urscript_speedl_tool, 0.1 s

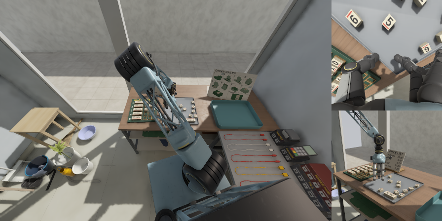R 35 832 683, 2 100 -2, 71 -3 -70, 40, tips 0 -33 176, 30 124 157, 0 30 178, -30 124 157. Camera 908, 0 78 62, 100 0 0

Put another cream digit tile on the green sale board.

speedl(in_tool([0.188, 0.205, 0.013, 0.07, -0.04, 0.95]), a=5)
rq_move(188)
set_thumb([0.000, 0.000, 0.000])
set_index([0.000, 0.000, 0.000])
set_middle([0.000, 0.000, 0.000])
set_ring([0.000, 0.000, 0.000])
